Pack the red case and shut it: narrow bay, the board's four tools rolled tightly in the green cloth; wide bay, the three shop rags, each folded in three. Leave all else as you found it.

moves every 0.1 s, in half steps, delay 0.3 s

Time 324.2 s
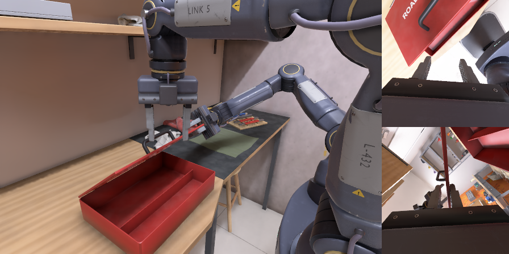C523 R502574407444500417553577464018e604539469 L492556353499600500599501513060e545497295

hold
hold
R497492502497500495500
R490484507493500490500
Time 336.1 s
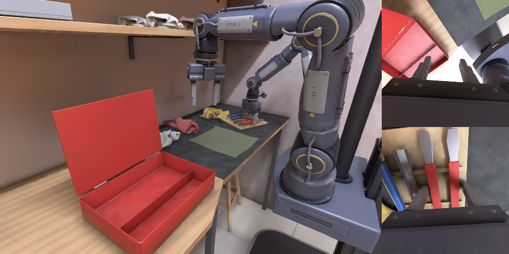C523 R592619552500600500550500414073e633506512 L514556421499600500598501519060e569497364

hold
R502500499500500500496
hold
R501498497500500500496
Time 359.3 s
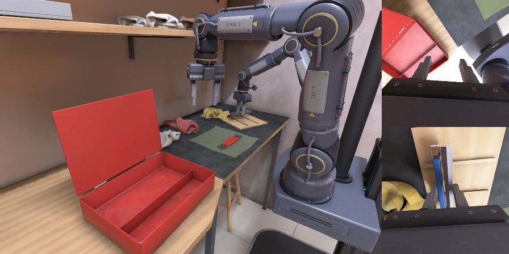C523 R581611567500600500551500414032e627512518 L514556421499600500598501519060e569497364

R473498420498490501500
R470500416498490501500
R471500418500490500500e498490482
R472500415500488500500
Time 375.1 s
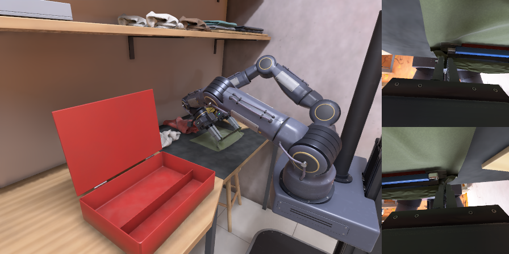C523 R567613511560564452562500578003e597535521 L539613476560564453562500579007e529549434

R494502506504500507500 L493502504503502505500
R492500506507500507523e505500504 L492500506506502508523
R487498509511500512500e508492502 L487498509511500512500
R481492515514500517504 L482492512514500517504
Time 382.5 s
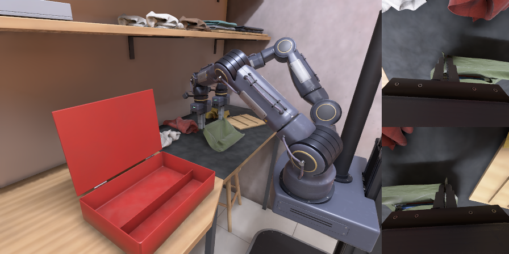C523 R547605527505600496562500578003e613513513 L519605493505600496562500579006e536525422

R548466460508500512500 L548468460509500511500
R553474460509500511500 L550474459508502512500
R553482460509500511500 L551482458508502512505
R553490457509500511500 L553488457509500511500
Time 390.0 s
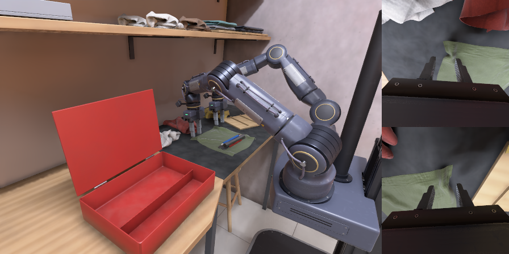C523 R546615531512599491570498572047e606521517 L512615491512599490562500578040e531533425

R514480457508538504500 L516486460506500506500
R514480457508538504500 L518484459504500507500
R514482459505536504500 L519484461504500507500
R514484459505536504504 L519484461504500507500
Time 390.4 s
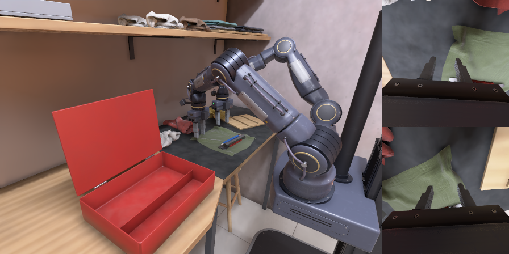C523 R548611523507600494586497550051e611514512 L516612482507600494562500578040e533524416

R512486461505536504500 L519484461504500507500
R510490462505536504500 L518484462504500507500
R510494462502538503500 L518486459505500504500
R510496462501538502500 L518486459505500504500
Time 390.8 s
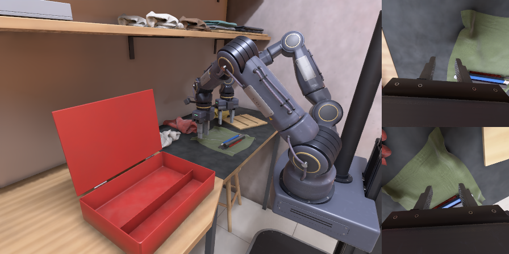C523 R551608514503600498597498525055e616508506 L519609474502600498562500578040e536516407

R510500464501538502500 L519484461504500507500
R507502467501538502503 L519484461504500507500
R508504468500538500500 L519484461504500507500
R508506468500536500500 L518484462504500507500
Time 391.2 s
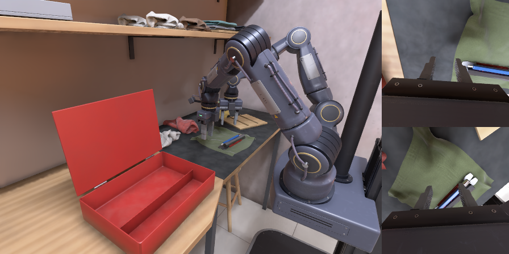C523 R553606506501600500600499498055e618504500 L523606466499600502562500578040e540510398

R508508468500538500500 L519484461504500507500
R507506467500538500504 L518484459504500507500
R507506467500536500500 L519484461506500506500
R507506467500536500500 L519484461506500506500
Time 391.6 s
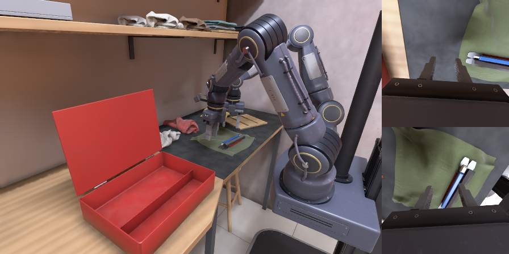C523 R554607500500600500596500471055e618502496 L527603458493600505562500578040e546504389

R508506468500538500500 L519486461503500505500
R507506471500536500500 L517486464503500505500
R507504481500522500500 L512490478502500503500
L506496491
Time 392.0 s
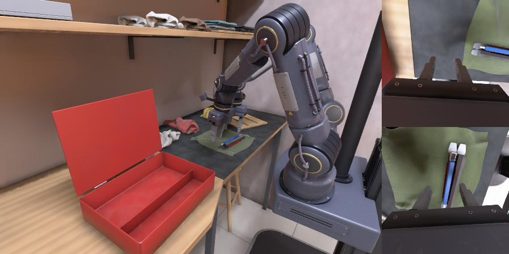C523 R556609493500600500584500446059e616501492 L530600449489599509562500578040e554500380

L502500499
hold
hold
hold
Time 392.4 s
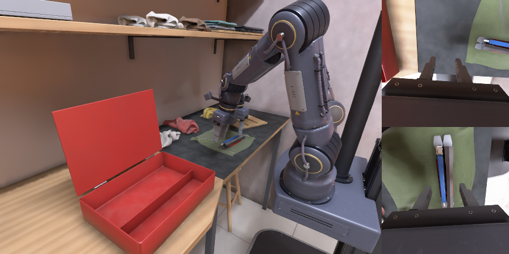C523 R556610489500600500574500433059e616500489 L532598445486598511562500578040e558498374

hold
L503498501
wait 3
R502516499
R501534497500502500497
R502544499
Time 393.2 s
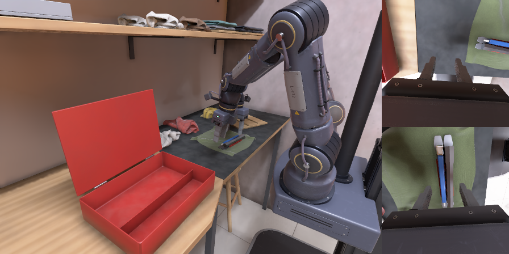C523 R556610489500600500574500433059e616500489 L532598445487598511562500578040e558498375

R502540499
R503532498
R503524498
R502518499
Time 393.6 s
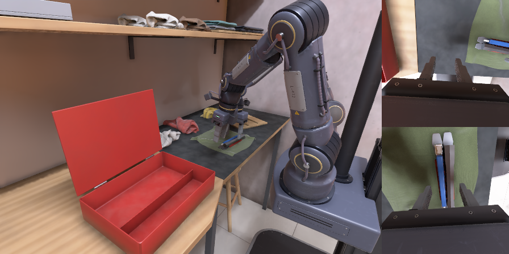C523 R556615489501600500574500432059e612502489 L532598445487598511562500578040e558498375

R500514500
R500508500
hold
hold
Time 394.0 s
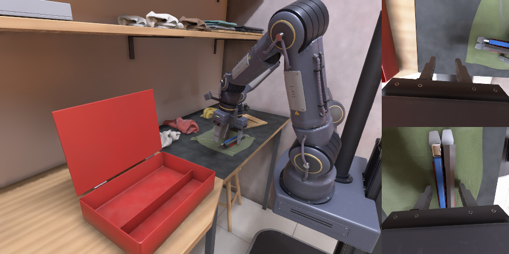C523 R556622489501600500573500432056e608504489 L532598445487598511562500578040e558498375

R502498499501500502496
hold
hold
hold
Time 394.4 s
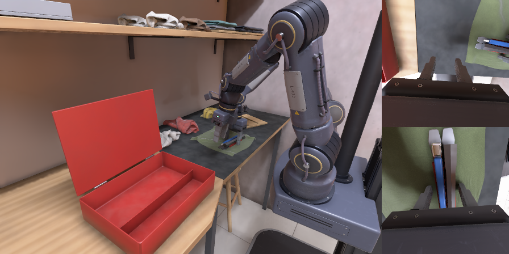C523 R556623489501600500573500432056e607505489 L532598445487598511562500578040e558498375

R503498501500500500496
hold
R502500499500500500496
R502500499
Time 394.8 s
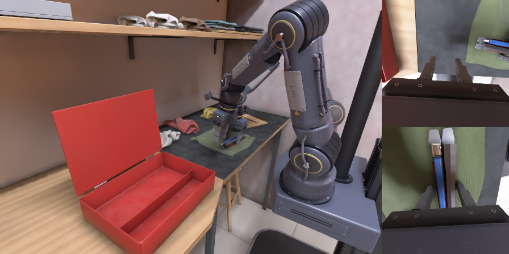C523 R556623489500600501573500432052e607505488 L532598445487598511562500578040e558498375

R502498499498500501496
hold
R502498499500500500496
hold
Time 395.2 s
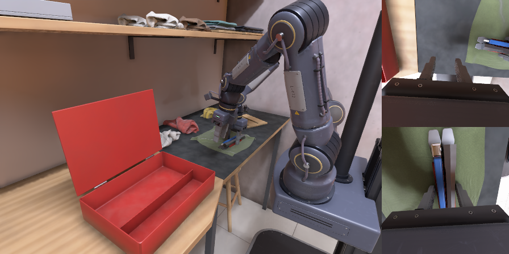C523 R556623489500600501573500432044e607505488 L532598445487598511562500578040e558498375

R502498499500500500496
hold
hold
hold
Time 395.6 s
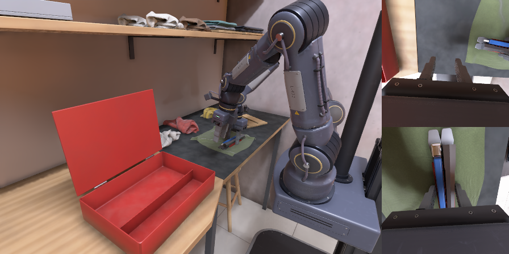C523 R556623489500600500574500432041e607505489 L532598445487599511562500578040e558498375

hold
hold
hold
hold
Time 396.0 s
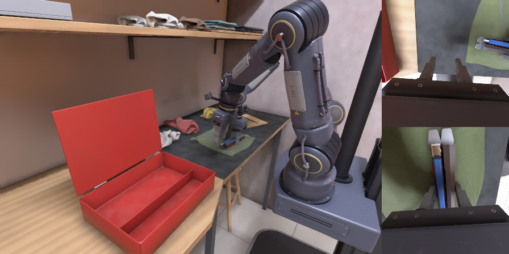C523 R556623488500600500573500432040e607505489 L532598445487598511562500578040e558498375

R501498502500500500505
hold
hold
R502498499
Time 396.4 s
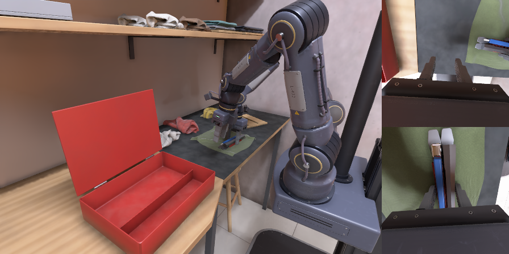C523 R556623488500600500573500432040e607505489 L532598445487598511562500578040e558498375

hold
hold
hold
hold
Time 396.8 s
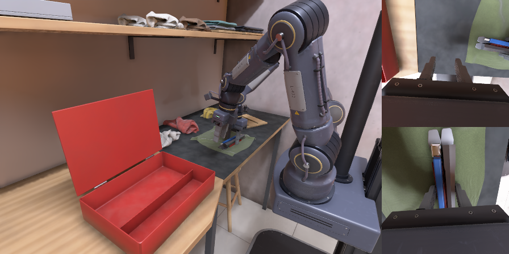C523 R556623489500600500573500432040e607505489 L532598445487598511562500578040e558498375

hold
hold
hold
hold
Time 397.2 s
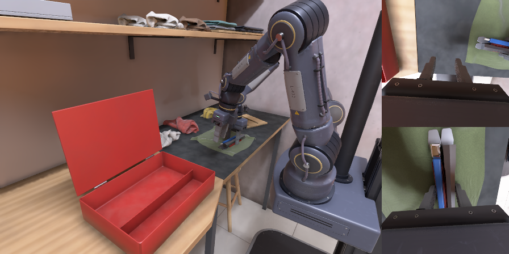C523 R556623489500600500573500432040e607505489 L532598445487598511562500578040e558498375

hold
hold
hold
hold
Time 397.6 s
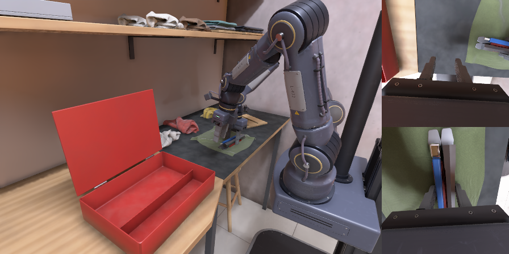C523 R556623489500600500573500432040e607505489 L532598445487598511562500578040e558498375

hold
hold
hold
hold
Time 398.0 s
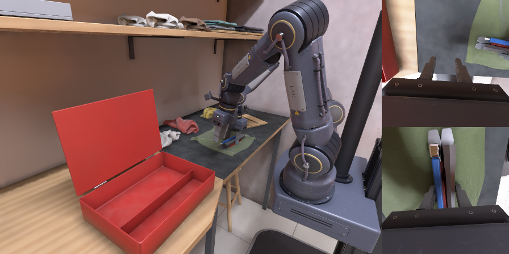C523 R556623489500600500573500432040e607505489 L532598445487598511562500578040e558498375

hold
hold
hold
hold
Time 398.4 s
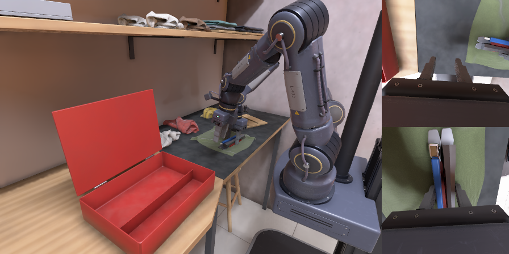C523 R556623489500600500573500432040e607505489 L532598445487598511562500578040e558498375

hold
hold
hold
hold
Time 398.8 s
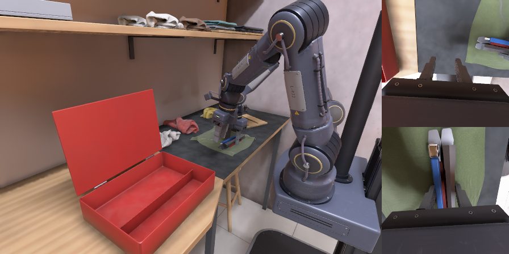C523 R556623489500600500573500432040e607505489 L532598445487598511562500578040e558498375

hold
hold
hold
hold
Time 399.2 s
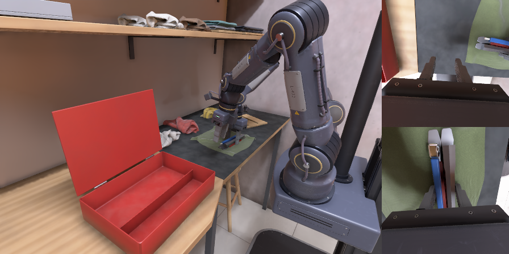C523 R556623489500600500573500432040e607505489 L532598445487598511562500578040e558498375

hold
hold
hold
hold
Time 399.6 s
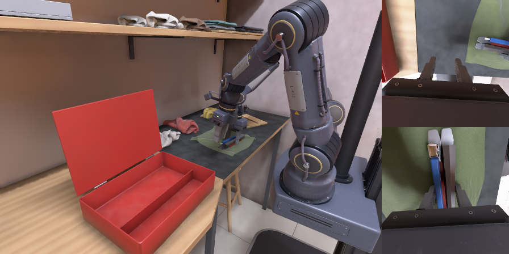C523 R556623489500600500573500432040e607505489 L532598445487598511562500578040e558498375

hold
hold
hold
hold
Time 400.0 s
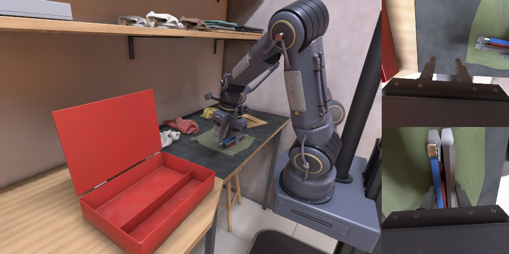C523 R556623489500600500573500432040e607505489 L532598445487598511562500578040e558498375

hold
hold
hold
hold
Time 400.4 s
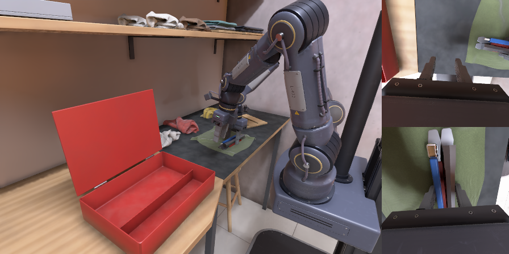C523 R556623489500600500573500432040e607505489 L532598445487598511562500578040e558498375

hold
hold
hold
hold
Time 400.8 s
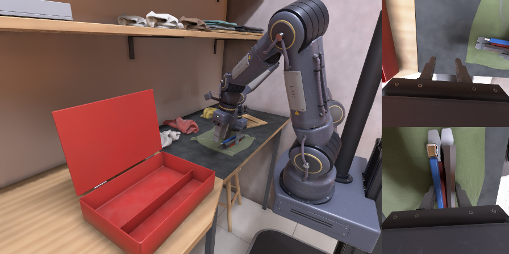C523 R556623489500600500573500432040e607505489 L532598445487598511562500578040e558498375

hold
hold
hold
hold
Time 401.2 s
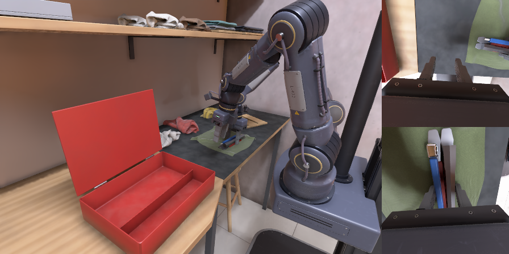C523 R556623489500600500573500432040e607505489 L532598445487598511562500578040e558498375

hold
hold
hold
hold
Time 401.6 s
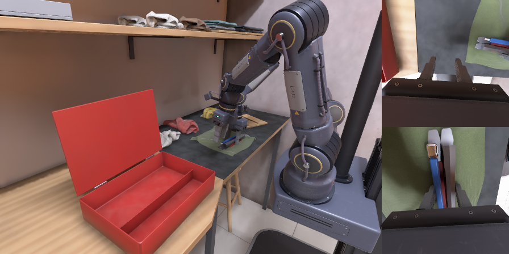C523 R556623489500600500573500432040e607505489 L532598445487598511562500578040e558498375

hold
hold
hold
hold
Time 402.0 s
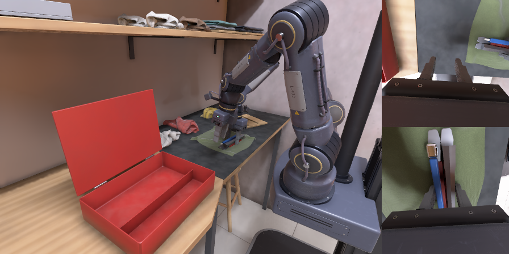C523 R556623489500600500573500432040e607505489 L532598445487598511562500578040e558498375

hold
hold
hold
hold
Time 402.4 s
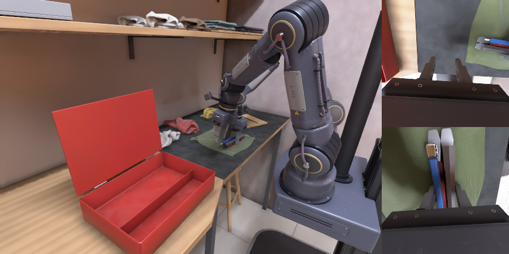C523 R556623489500600500574500432040e607505489 L532598445487598511562500578040e558498375

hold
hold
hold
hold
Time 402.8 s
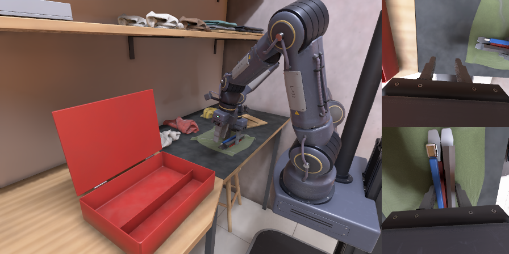C523 R556623489500600500573500432040e607505489 L532598445487598511562500578040e558498375

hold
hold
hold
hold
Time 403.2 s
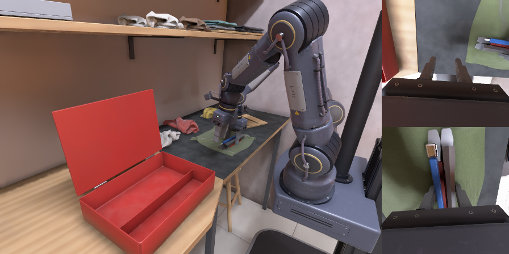C523 R556623489500600500573500432040e607505489 L532598445487598511562500578040e558498375

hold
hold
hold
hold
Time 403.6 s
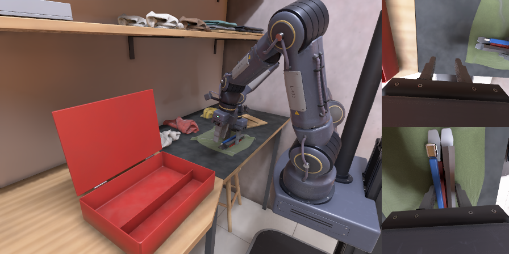C523 R556623489500600500573500432040e607505489 L532598445487598511562500578040e558498375

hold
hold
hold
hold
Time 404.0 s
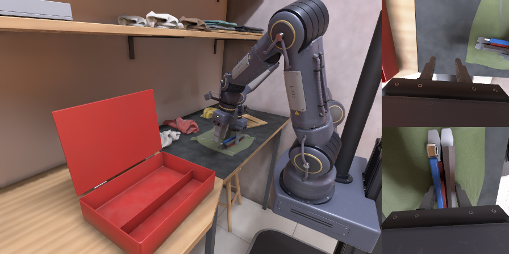C523 R556623489500600500574500432040e607505489 L532598445487598511562500578040e558498375

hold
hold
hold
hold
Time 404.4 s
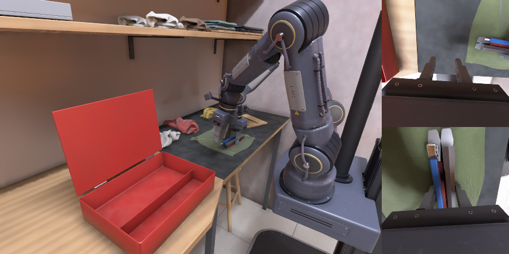C523 R556623489500600500573500432040e607505489 L532598445487598511562500578040e558498375

R502494499
R502488499
R500484500
R500484500
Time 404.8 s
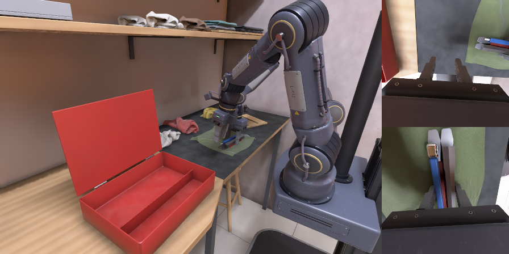C523 R556623489500600500574500432040e607505489 L532598445487598511562500578040e558498375

R498488504500498500500
R493492507500496500500
R489496512500494500500e496506515
R489498512500494500500
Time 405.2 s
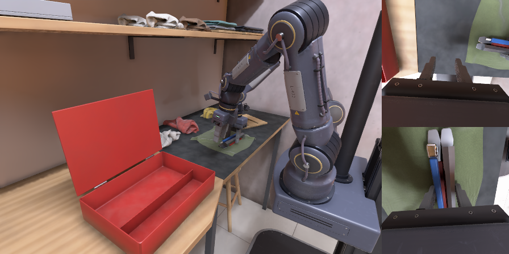C523 R556621489500600500573500432040e609504489 L532598445487599511562500578040e558498375

R491500511500496500500
R491500508500496500500
R494504506
R498506504501498502500
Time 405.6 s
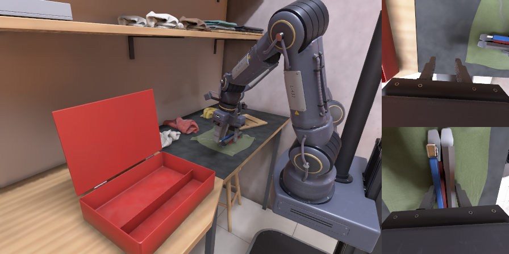C523 R554620491500600500576500435040e608505491 L532598445487598511562500578040e558498375

R500508500
R502510499
hold
hold
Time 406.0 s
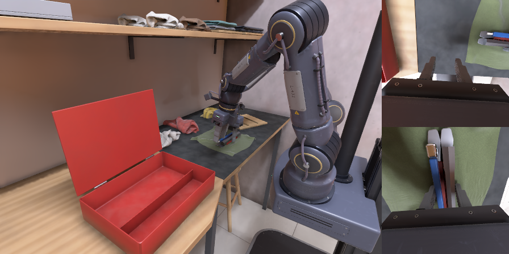C523 R552621492500600500577500436040e606506492 L532598445487599511562500578040e558498375

hold
hold
hold
hold
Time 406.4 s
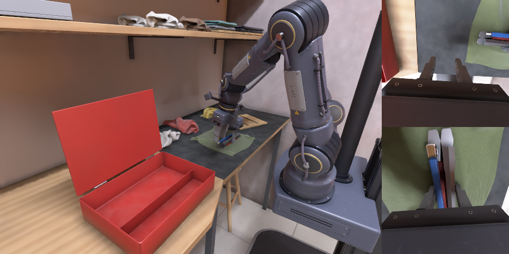C523 R552623492500600500577500437040e606506491 L532598445487598511562500578040e558498375

hold
hold
hold
hold
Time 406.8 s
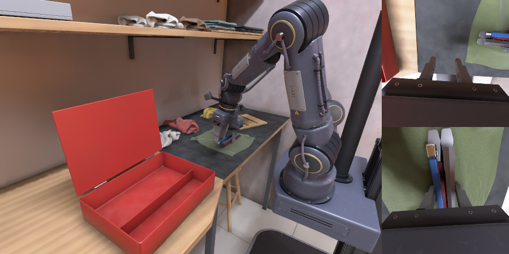C523 R552623492500600500577500437040e606506491 L532598445487598511562500578040e558498375

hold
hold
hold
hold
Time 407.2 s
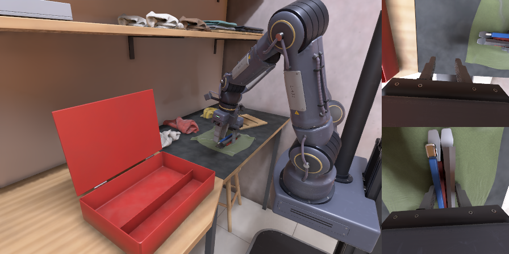C523 R552623492500600500577500437040e606506491 L532598445487599511562500578040e558498375

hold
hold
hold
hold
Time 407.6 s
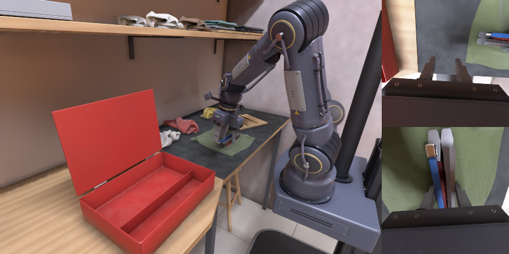C523 R552623492500600500577500437040e606506491 L532598445487598511562500578040e558498375

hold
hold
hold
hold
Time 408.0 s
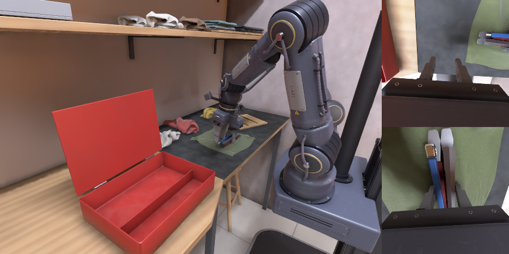C523 R552623492500600500577500437040e606506491 L532598445487598511562500578040e558498375

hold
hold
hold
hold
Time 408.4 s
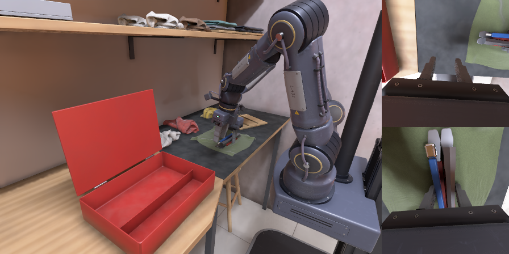C523 R552623492500600500577500437040e606506491 L532598445487598511562500578040e558498375

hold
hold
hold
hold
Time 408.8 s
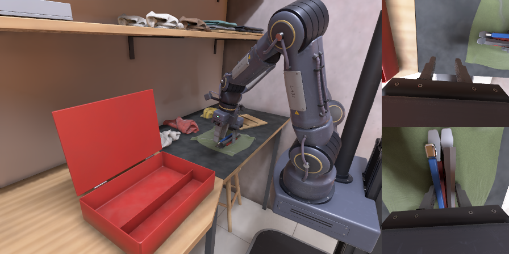C523 R552623492500600500577500437040e606506491 L532598445487598511562500578040e558498375

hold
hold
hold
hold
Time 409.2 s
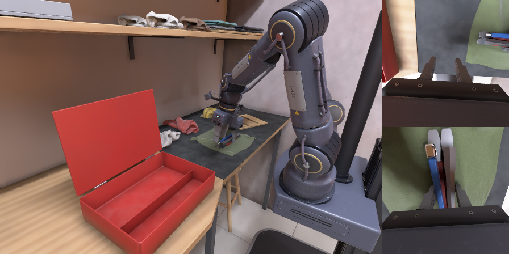C523 R552623492500600500577500437040e606506491 L532598445487598511562500578040e558498375

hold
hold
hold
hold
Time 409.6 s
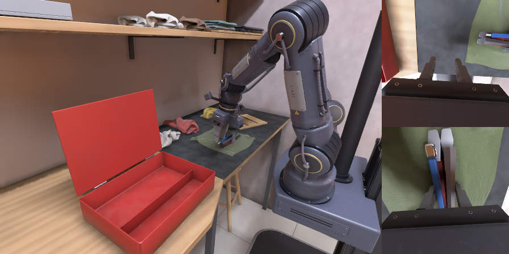C523 R552623492500600500577500437040e606506491 L532598445487598511562500578040e558498375

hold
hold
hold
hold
